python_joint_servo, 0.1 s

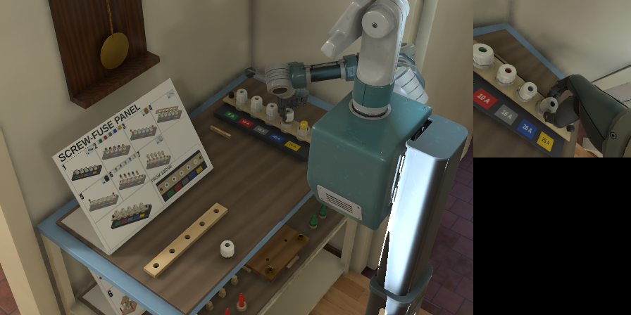R joints 45 61 -64 104 35 -101 122, 475 -375 103, 0 -1 -100, 12 -99 1, 31, tips 13 23 124, 23 68 126, 6 68 125, -10 43 56, -22 41 51. Torso joints 759. Base. Camera -354 931 1309, 46 -58 -67, -79 -62 0
arm.servo_j([0.782, 1.070, -1.119, 1.814, 0.612, -1.767, 2.130])
arm.gripper.move(0.031)
arm.move_thumb(0.013, 0.023, 0.124)
arm.move_index(0.023, 0.068, 0.126)
arm.move_middle(0.006, 0.068, 0.125)
arm.move_ring(-0.010, 0.043, 0.056)
arm.move_little(-0.022, 0.041, 0.051)
torso.move(0.759)
base.move(0.000, 0.000, 0.000)

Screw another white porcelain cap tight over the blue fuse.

arm.servo_j([0.745, 1.220, -1.157, 1.936, 0.533, -1.448, 1.814])
arm.gripper.move(0.035)
arm.move_thumb(0.013, 0.020, 0.124)
arm.move_index(0.023, 0.071, 0.126)
arm.move_middle(0.006, 0.071, 0.125)
arm.move_ring(-0.010, 0.042, 0.056)
arm.move_little(-0.021, 0.041, 0.052)
base.move(0.000, 0.000, 0.001)
